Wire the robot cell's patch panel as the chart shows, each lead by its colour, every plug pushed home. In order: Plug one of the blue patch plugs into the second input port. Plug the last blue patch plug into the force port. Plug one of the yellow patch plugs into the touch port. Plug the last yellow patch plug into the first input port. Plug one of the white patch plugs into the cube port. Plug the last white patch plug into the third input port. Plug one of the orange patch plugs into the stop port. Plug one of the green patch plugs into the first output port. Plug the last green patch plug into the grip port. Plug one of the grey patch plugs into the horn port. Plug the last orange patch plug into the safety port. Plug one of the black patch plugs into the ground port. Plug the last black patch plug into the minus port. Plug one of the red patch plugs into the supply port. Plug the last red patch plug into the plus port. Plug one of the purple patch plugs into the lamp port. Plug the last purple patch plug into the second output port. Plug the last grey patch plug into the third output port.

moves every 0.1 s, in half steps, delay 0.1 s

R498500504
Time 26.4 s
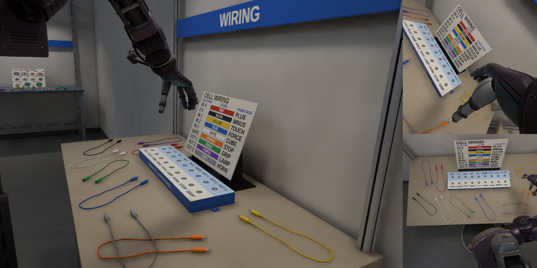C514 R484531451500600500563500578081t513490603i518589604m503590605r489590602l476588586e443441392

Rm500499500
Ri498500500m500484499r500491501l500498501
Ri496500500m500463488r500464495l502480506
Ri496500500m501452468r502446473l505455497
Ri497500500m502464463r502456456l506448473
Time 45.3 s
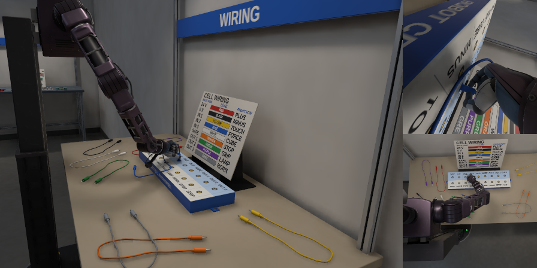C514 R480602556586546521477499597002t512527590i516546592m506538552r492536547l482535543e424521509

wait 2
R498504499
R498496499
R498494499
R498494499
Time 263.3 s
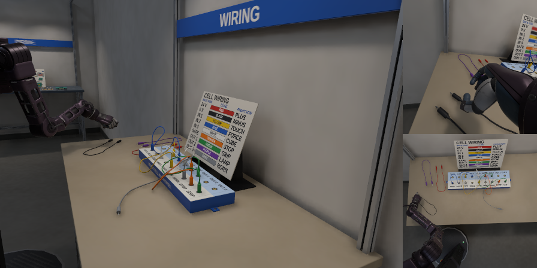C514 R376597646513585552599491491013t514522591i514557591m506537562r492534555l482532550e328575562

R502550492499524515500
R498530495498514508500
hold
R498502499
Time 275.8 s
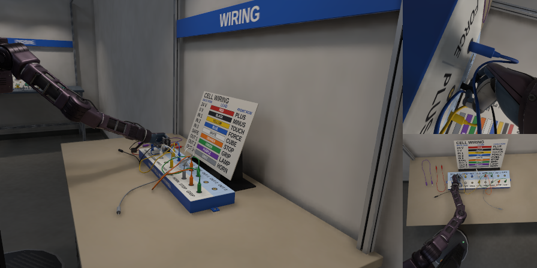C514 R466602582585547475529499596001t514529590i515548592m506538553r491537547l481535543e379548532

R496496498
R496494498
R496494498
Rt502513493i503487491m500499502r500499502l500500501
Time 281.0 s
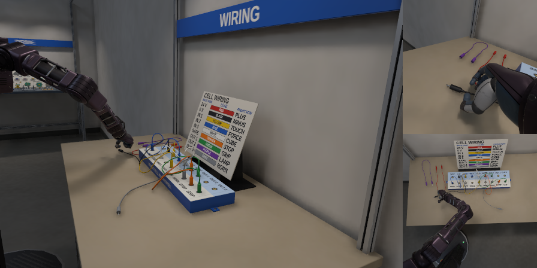C514 R401611608463586535569501572012t514522590i514557591m506537562r492534555l482532550e389529527

R480538528
R487534518
R489528508
R493522505
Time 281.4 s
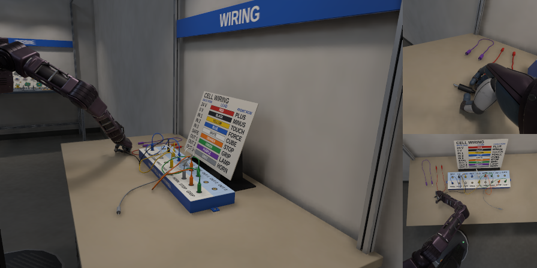C514 R398617612462586535569501572012t514522590i514557591m506537562r492534555l482532550e387536531

hold
R497506501
Rm499500500
Ri500501501
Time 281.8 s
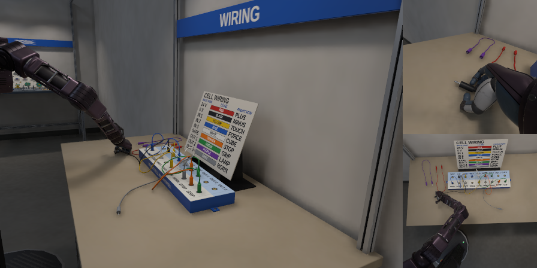C514 R398618612463586535569501572012t515522590i514556591m506537562r492534555l482532550e386537532

Rm499500501
Rt500505501i500496501
hold
R496506500i500496500
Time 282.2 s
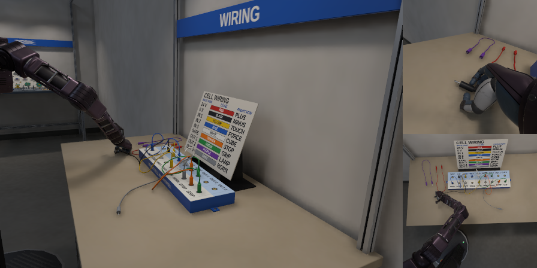C514 R398618612463586535569500572008t515524591i515554591m505536562r492534555l482532550e386537532

Rt499503500i500495500m501500500
hold
Rt499497500i501496501
Rt499498500i500499500
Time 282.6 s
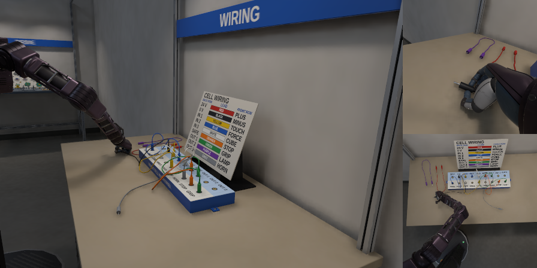C514 R398618612463586535569500572005t515526591i515550591m506536562r492534555l482532550e386537532

R496504500t500504498i501495498m500500499r500500499l500500499
R496494500t501512495i502490494m500500498r500500498l500500498
R496480500t501518491i503484490m500500497r500500497
R497460501i502486492l501500498
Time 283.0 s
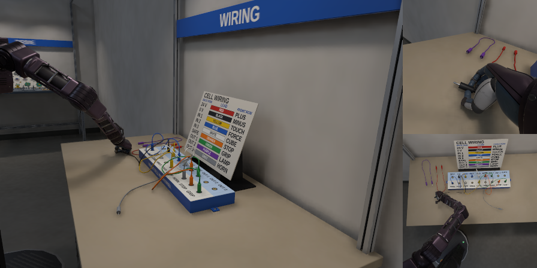C514 R398617612463586535569501572002t515528589i516548590m506536560r492533554l482533549e387536531

R498446499t501511495i501490495m500500497r500500498l501500498
R498444499t501507497i500493497m500500497r500500498
R498450499t502509496i501491495r500500498l500500498
R497468501t501509496i501491495m500500497r500500498l500500498
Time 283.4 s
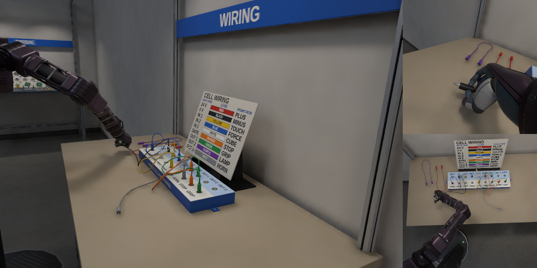C514 R398608612463586535569501572002t515528590i516548591m506536557r492533551l483533546e389530527

Rt501508497i501492496r500500498
Rm500500498r500500498l500501498
Rm500501498r500501498
hold
R498478490500498496500
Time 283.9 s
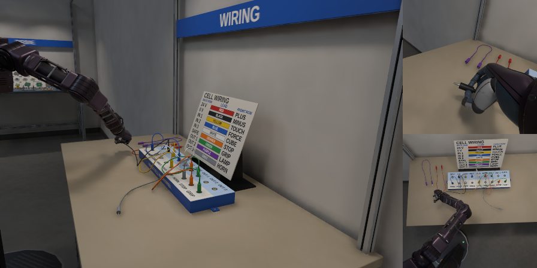C514 R398606612463586535569501572002t515528590i515548591m506537554r492534549l482534544e390529527

R503442472496496489500
R509410451493496483500t501508496r499501499l500501499
R513398437491494478500t501510495i502490495
R515404429488492474500t501512494i502489494
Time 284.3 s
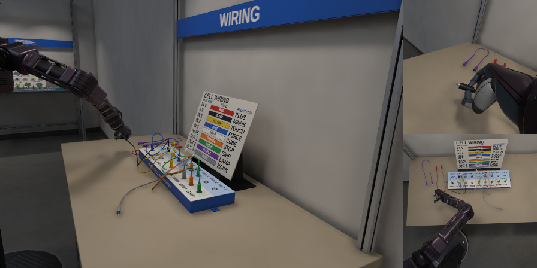C514 R400595606469589532568498573002t515528590i515548591m506537553r492535548l482534543e391516519

R519412425486490471500t502514493i503487492r500501499
R525426421484488470500t502516491i502486490e494374477
R531440415483486467500t503517490i501484489e483394471
R537456411482484464500t503518490i503484489r500501500
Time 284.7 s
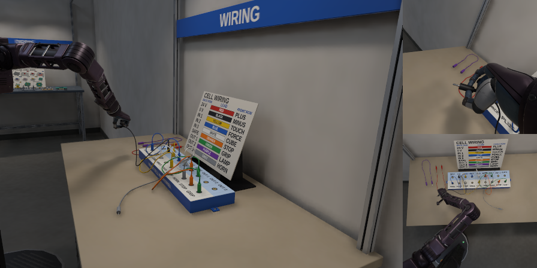C514 R405579592485596522562492578002t514529590i516548591m506537553r491535547l482535543e391492513

R541470409482484460500
R542484411482484460500t503517490
R542492416483484458500t503516491i503485490m500501499l500501500
R542496420484484456500t502511494i502489493r500500499
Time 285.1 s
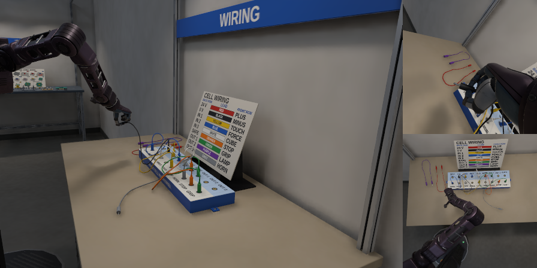C514 R414574574509599511551486585001t514529590i515548591m506537553r492536547l482535543e386483506

R542494425485482454500t502507497i501493496
R545486431485482454500
R552476436485482454500
R564470447484484456500e484492479
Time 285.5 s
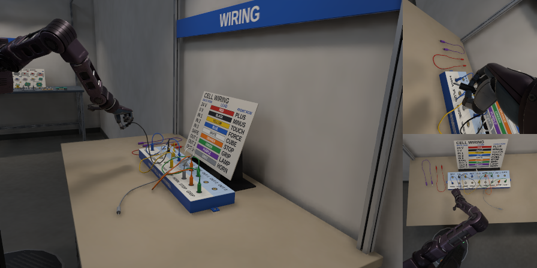C514 R423572560537593504535482592003t514528590i515548591m506538552r492536547l482536543e381482498

R578472454483484458500
R593482461481486462500
R601494463482488464500t501510495i502490495
R601512467481490466500t501512494i502489493
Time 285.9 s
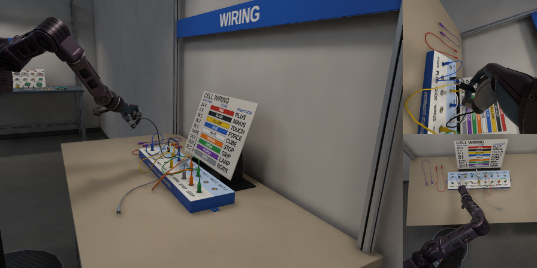C514 R440567550560580499521485597003t515528590i515548591m506538552r492536546l482536543e380485496

R597530474483490467500t502514493i503487492
R588552483483488467500t502515492i502486491
R579570494483488467500t503517491i501484490
R563582504485490468500t504518490i503484489
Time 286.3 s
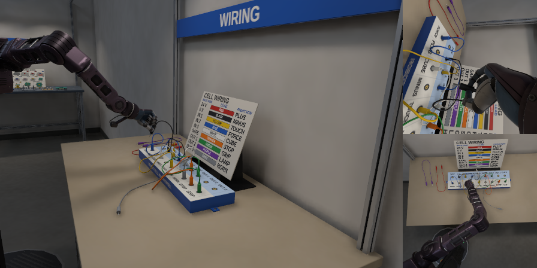C514 R458573545576565496511492599002t514529589i516548591m506538552r492536546l482536543e387497503

R546586511487490471500
R529578514490492475500
R518568513494494481500
R508546511495498487500
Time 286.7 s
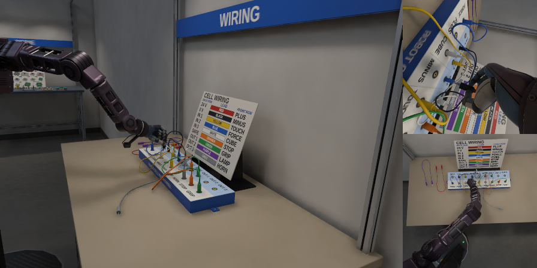C514 R468588547586550497504499600002t514529590i516547591m506538552r492536546l482536543e392512518

R501524507
R496506503t502516491i503485490
Rt501512495i502488494
Rt501509497i501492496
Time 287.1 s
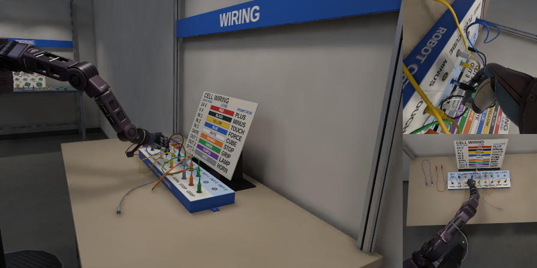C514 R469593548588547497503500600002t514529590i516548591m506538552r492536546l482536543e392515521

Ri501491496
Rt502509496
hold
hold
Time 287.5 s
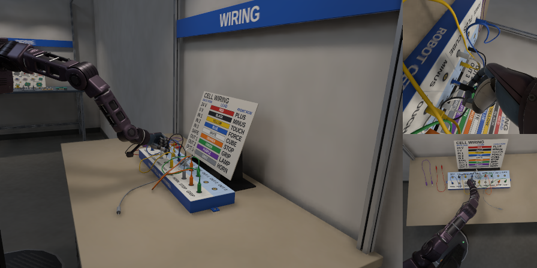C514 R469593548588547497503500600003t514528590i515548592m506538552r492536546l482536543e392515521

hold
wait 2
R496498503
hold
hold
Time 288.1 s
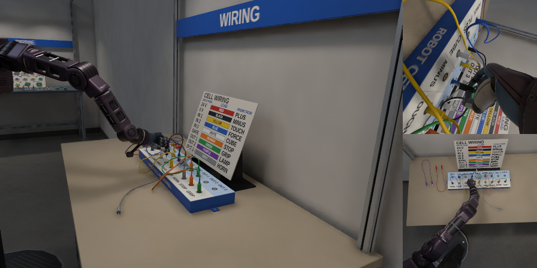C514 R468593548588547497503500600003t514528590i515548592m506538552r492536546l482536543e392515521

hold
R496512507
R496524512
R495524511
hold
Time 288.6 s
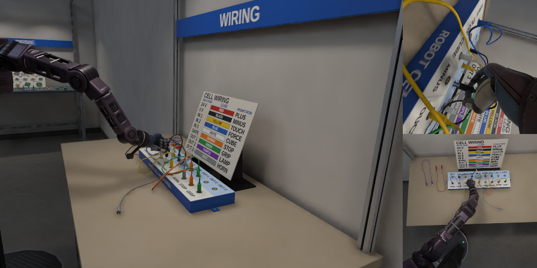C514 R468596549588547497503500600003t514528590i515548592m506538552r492536546l482536543e392518523

hold
R497498501
hold
hold
R497502501
